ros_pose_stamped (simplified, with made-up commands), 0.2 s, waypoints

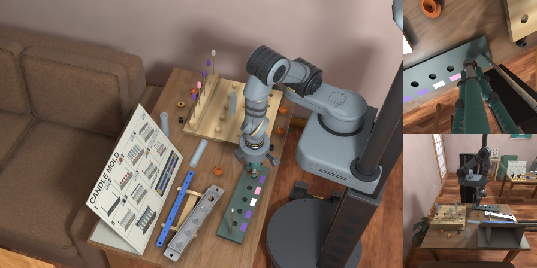R 285 160 67, -2 -13 -99, 43 -90 11, 21. Base. Camera 23 1120 1498, 27 -56 -78, -90 -43 -1
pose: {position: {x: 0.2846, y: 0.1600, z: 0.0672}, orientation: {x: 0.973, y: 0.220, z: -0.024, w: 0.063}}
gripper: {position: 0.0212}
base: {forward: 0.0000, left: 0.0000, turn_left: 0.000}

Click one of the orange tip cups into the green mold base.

pose: {position: {x: 0.2807, y: 0.1584, z: 0.0614}, orientation: {x: 0.973, y: 0.219, z: -0.030, w: 0.060}}
gripper: {position: 0.0120}
base: {forward: 0.0000, left: -0.0003, turn_left: 0.001}
